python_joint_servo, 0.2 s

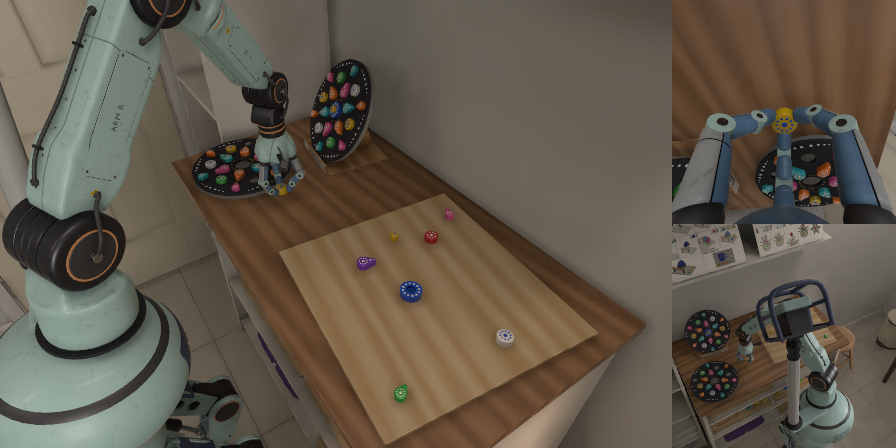R joints -28 27 109 -7 37 -104, 398 218 62, 1 0 -100, -73 68 -1, 23, tips 0 -19 144, 17 10 145, -17 10 145. Torso joints 258. Base. Camera 66 -633 721, 37 66 -66, 85 -52 -5
arm.servo_j([-0.484, 0.467, 1.902, -0.130, 0.638, -1.807])
arm.gripper.move(0.023)
arm.move_thumb(0.000, -0.019, 0.144)
arm.move_index(0.017, 0.010, 0.145)
arm.move_middle(-0.017, 0.010, 0.145)
torso.move(0.258)
base.move(0.000, 0.000, 0.000)

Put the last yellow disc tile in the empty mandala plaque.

arm.servo_j([-0.607, 0.523, 1.813, -0.139, 0.676, -1.752])
arm.gripper.move(0.008)
arm.move_thumb(0.000, 0.007, 0.128)
arm.move_index(-0.019, -0.009, 0.116)
arm.move_middle(0.019, -0.010, 0.116)
